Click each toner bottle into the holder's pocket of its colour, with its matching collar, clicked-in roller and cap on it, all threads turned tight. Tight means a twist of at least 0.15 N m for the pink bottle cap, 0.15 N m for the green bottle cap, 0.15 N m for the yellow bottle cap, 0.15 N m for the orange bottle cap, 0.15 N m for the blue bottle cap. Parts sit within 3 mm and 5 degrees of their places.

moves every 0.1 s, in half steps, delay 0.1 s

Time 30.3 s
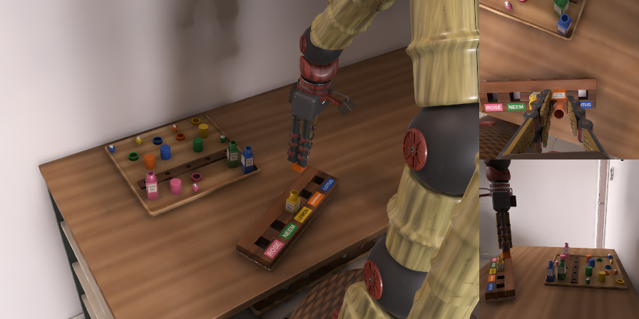C540 R546680467499600500556500583025e562540392

R508566494e493520552
R500556497
R500534497
R501514496
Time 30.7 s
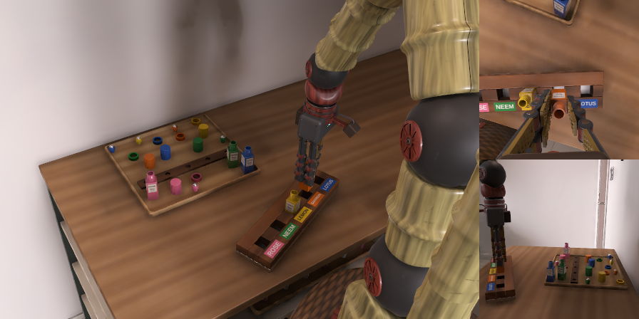C540 R548692466500600500556500583025e560543400

hold
hold
hold
hold
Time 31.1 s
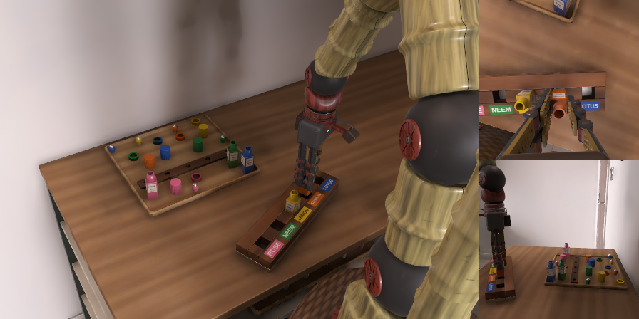C540 R548694466500600500556500583025e560544401

R501500496
R502504494
R502506494
R500506497
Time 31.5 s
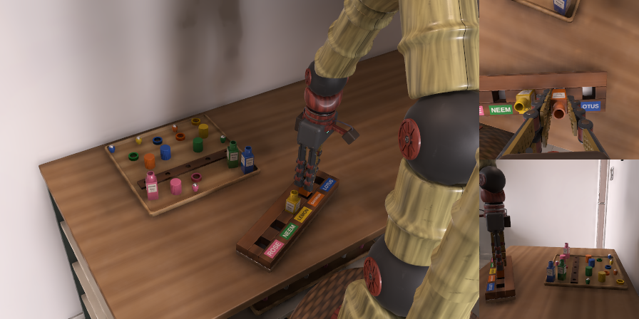C540 R548695466500600500556500583025e560544401

R500508497
R501508498
R501508498
R500508497
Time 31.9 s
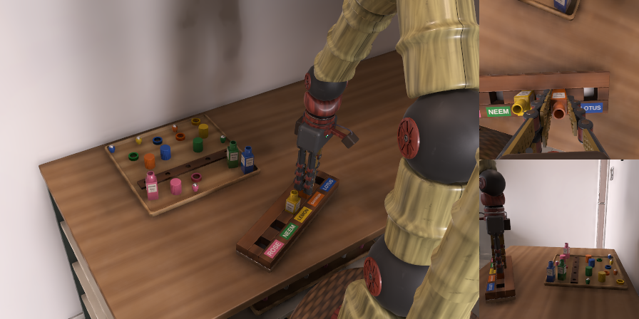C540 R548698466500600500556500583025e560545403

R500508497
R500508497
R500506497
R500506497
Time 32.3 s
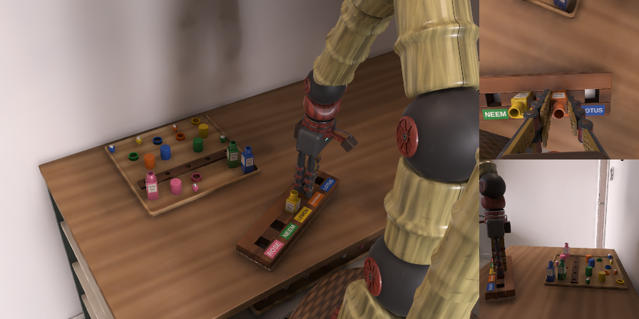C540 R548700466500600500556500583025e560546405

R501508496
R501508496
R501508496
R501514496
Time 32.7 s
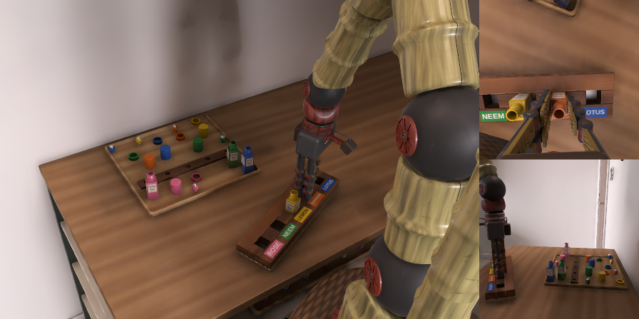C540 R548702466500600500556500583025e559547406

R501518496
R501522496
R500498500
hold
